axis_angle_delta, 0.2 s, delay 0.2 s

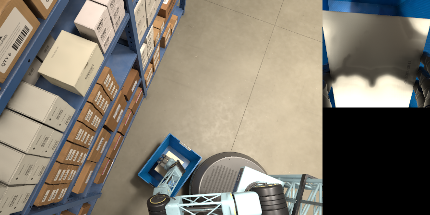R 507 -6 200, 18 -5 -98, 95 -26 19, 144, tips 0 -83 178, 30 84 179, 0 84 180, -30 84 180. Camera 547 90 2203, 10 -24 -97, -92 -39 1

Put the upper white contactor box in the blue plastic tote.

position: -0.1 0.0 -6.4; rotation: -0.07 -0.98 0.16 0.3; gripper: 12.9; thumb: 0.0 2.4 0.4; index: 0.0 -1.3 0.3; middle: 0.0 -1.2 0.3; ring: 0.0 -1.1 0.3
